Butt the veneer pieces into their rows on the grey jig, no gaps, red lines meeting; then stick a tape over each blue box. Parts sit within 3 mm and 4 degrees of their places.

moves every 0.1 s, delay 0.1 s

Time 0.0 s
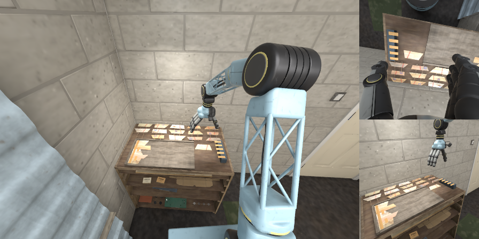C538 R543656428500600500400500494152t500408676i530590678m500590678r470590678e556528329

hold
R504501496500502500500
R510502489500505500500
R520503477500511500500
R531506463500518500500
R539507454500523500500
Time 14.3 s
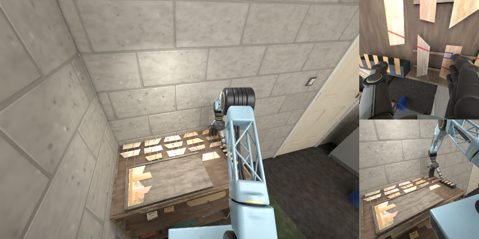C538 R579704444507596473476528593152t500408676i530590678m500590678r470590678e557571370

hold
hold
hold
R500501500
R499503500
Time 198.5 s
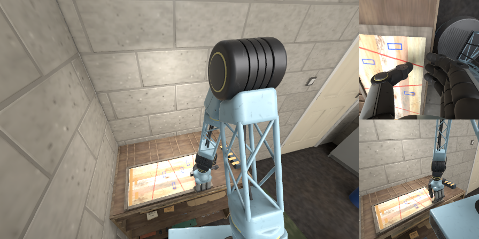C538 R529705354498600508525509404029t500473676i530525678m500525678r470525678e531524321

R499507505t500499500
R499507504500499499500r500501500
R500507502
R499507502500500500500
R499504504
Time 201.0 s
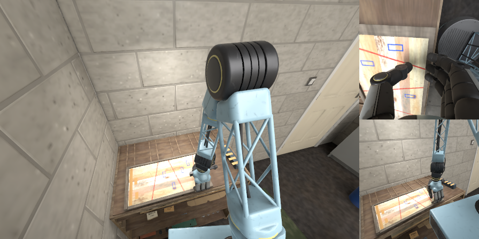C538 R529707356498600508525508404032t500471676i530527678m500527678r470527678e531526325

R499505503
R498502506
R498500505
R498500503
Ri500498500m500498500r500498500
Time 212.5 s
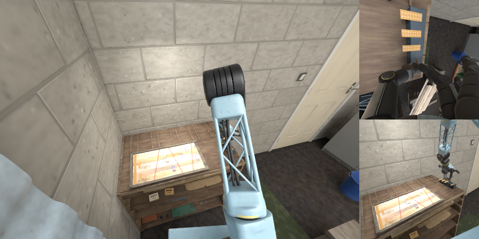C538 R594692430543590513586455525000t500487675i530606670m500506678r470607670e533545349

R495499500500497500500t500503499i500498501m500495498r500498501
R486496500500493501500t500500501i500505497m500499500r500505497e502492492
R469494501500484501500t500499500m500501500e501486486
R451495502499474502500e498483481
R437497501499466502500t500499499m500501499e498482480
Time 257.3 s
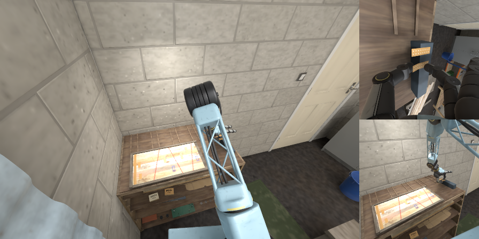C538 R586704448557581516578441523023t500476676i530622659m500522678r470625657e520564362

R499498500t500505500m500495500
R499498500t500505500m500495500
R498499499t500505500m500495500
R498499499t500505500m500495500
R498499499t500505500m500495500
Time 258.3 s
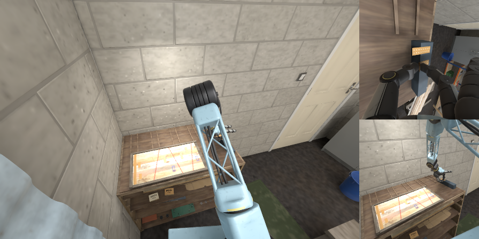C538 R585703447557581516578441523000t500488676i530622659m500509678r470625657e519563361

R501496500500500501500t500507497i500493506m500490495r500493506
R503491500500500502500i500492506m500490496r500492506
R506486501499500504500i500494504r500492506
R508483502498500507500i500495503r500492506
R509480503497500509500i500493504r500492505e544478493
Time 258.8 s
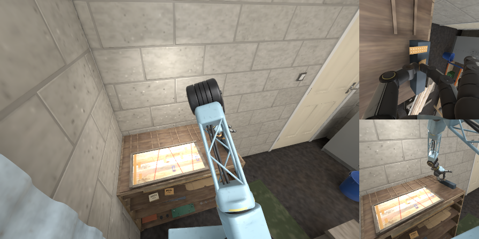C538 R586700448554582516579443523000t500489675i530612668m500508677r470615665e523560360

R509479502497500510500i500492505r500492505e546479491
R506485502498500508500i500492505r500492505
Ri500493503m500491496r500492505
R499500500
Ri500497501
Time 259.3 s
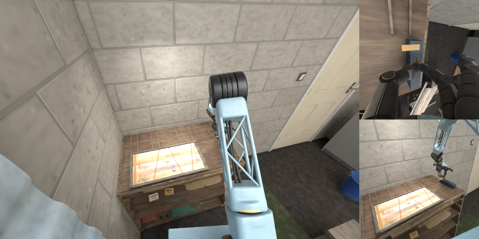C538 R588692449543589513586455525000t500489675i530601674m500508677r470603673e539552357

Ri500496502
hold
R497499498500497500500t500504499i500498501m500495498
R489496493500492500500t500501500i500502499m500499500
R478494485500483501500t500499500m500501500
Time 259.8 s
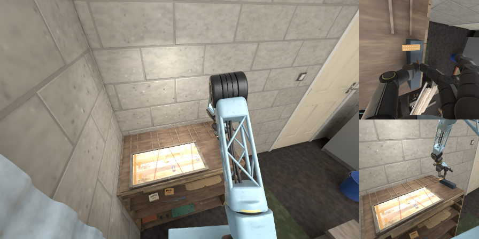C538 R588692448543589513585455526000t500488675i530596676m500508677r470599675e540552356

R462494474499470502500
R451496466498460503500t500499500m500501500
R444499462498456503500t500498500m500501500
R442503461498454503500t500495500m500504500
R441509462497453502500t500493500i500513493m500506500r500511493
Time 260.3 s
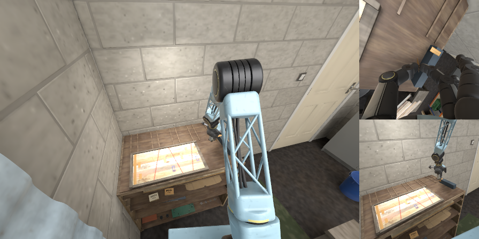C538 R567690435528591531559458569000t500487676i530598675m500510678r470599675e539537342

R442513462496454502500t500492500i500518489m500506500r500518488
R443516464496455502500t500494500i500518489r500519487
R451515469497460502500t500495500i500514489r500514489
R465512477497471501500i500509492r500508493
R478508487498483501500t500499500i500505496r500505496
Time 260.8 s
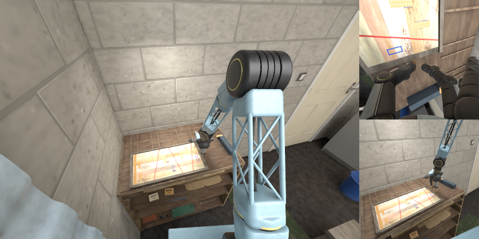C538 R537696417497593537491463592014t500478676i530619662m500516678r470619662e548531335

R490504495499492501500r500503497
R498502498499498501500t500501500
Rt500502500i500505496
Rt500503500
Ri500502498r500503497
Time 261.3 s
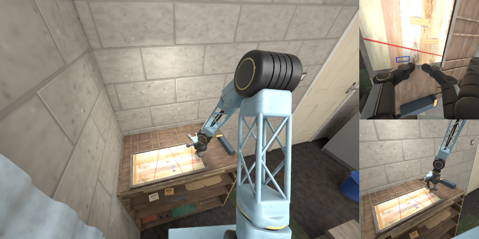C538 R531698413491594534476465591015t500478676i530623659m500516678r470620661e554532336

Rt500502500r500503497
Rt500502500r500506495
hold
Rt500501501r500505496
Rr500503497
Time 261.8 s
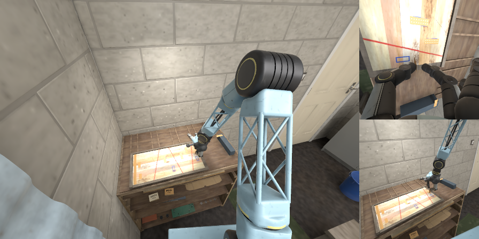C538 R531698413491594534476465591012t500481676i530624657m500516678r470622660e555532336

hold
hold
hold
R500503499
R499506498499500500500t500500499
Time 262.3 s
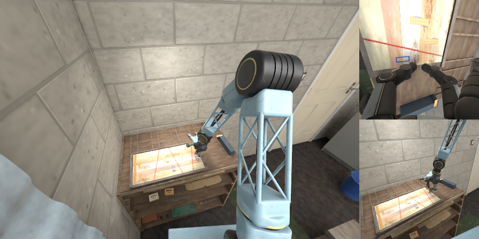C538 R531698413491594534476465591012t500481676i530624657m500516678r470625657e555532336

R499508496496500499500e517507507
R501506496493500498500
R503505497489500497500t500499500
R501505496486500496500e537518515
R500506496483500496500e527521518
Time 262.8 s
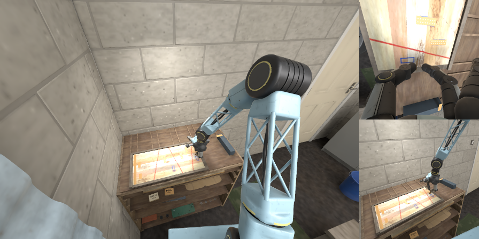C538 R532702411495597522475477594012t500481676i530624657m500516678r470625657e565537340

R499506497482500496500e520523520
R500505498482500496500e516526522
R501505499483500496500
R499504500486500497500t500499500
R499503500490500498500
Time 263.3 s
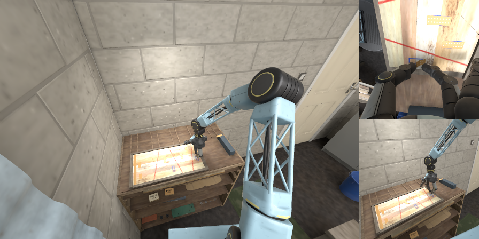C538 R532705409502600492475508596012t500481676i530624657m500516678r470625657e575549350

hold
R500500499498500499500
hold
hold
R501500501
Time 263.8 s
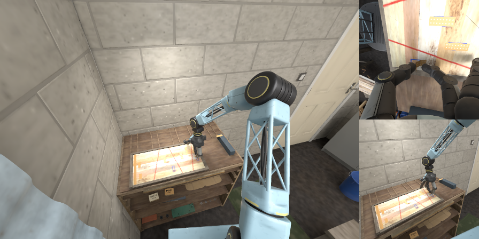C538 R532705408504599485475516596013t500480676i530624657m500516678r470625657e575553354

hold
Rt500501500
hold
hold
R502501499501500500500
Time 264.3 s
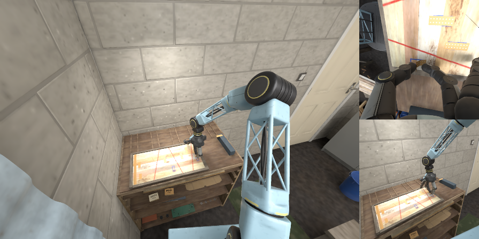C538 R532705409504599485475516596012t500480676i530624657m500516678r470625657e575553354

R503502499
R503503498
R501504498500499500500
R500505498
R500505498
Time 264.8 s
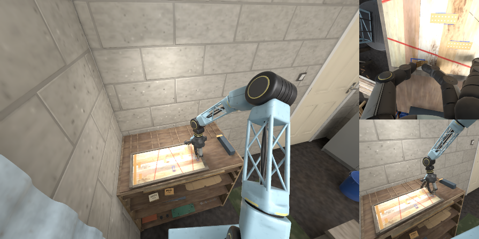C538 R533707408504599486474515596012t500481676i530624657m500516678r470625657e576553354

R500505498
R500504498
R500504499
R500503499
R500502500
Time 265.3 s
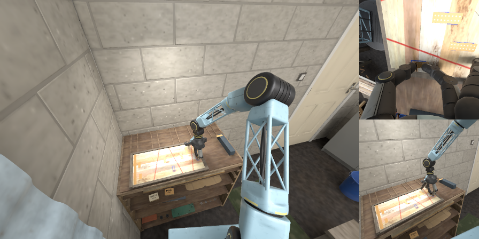C538 R533709407504599486474515595012t500481676i530624657m500516677r470625657e575554355

R500502499t500500501m500501501
R501504499503500501500
R501504499506500502500
R501504498
Rt500500499m500503502
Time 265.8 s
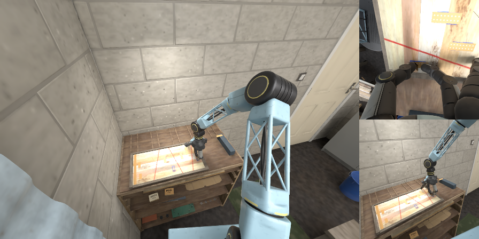C538 R533710407502600491474509596011t500480677i530624657m500515677r470625657e575553354

Rm500504502
Rt500501499
Rm500505503
Rm500505503
hold
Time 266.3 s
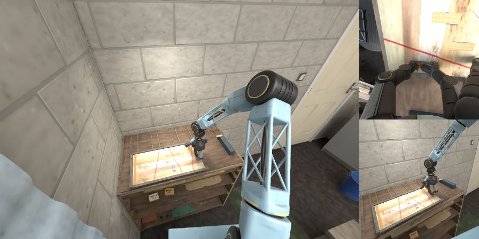C538 R533710407502600492474509596011t500480676i530624657m500515677r470625657e575552353

R501503498t500496499m500511503
R501503496t500493499m500515503
R501503495t500492499m500516503
Rt500493500m500515503
R500504499500500500500m500514503
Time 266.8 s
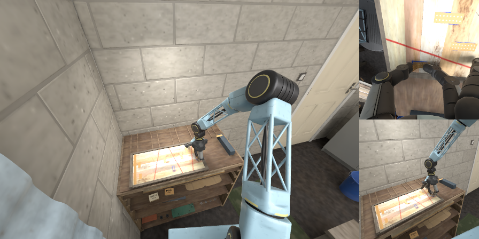C538 R533710406502600492474509596023t500474675i530624657m500520677r470625657e575552353

Rm500508502
R500503500t500500501i500498501m500503502r500498502
Rm500504502
R501502498t500499500i500500501m500505502r500499501
R501502496t500498500i500502499m500508502r500501499
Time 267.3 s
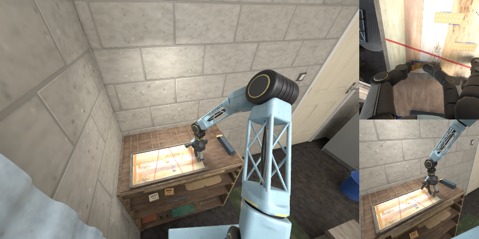C538 R533710406502600492474508596024t500472676i530622658m500520676r470623658e575551353

R502502495i500502499m500508502
R501502496t500497500m500509502
R501502497m500510503
Rm500509503
Rm500509503
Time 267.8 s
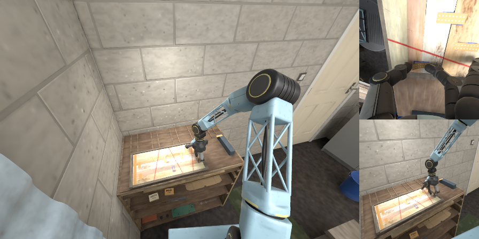C538 R534710404502600492474508596032t500469676i530625657m500525676r470625657e575551352

Rm500510503
hold
R500502500t500498500m500513503
R499497499500501500500t500495500m500518503
R499492497501501500500m500519503
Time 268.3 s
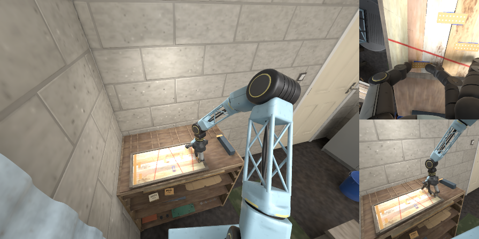C538 R534709404502600492474508596035t500468676i530625657m500527677r470625657e575550352

R502491485m500515502e503488488
R506494473m500499500
R508499472m500492499
R506502478m500491498
R503504488500500500500m500494499
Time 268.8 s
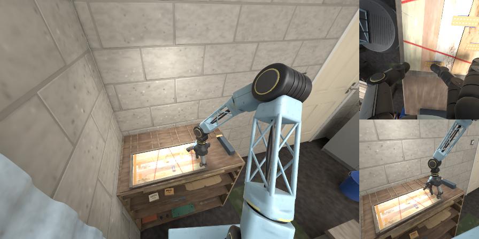C538 R536707394502600493475507597050t500464676i530625657m500538679r470625657e575545346

R501505497
R499506503
R498506506
R498504508
R498503509
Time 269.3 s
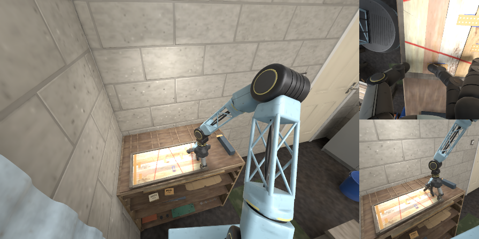C538 R536709394502600493475507597043t500464676i530625657m500531677r470625657e575545347

R497502511m500504501
R497502512m500506502
R497501512m500507502
R497500511m500508502
R498497508503500501500m500510502
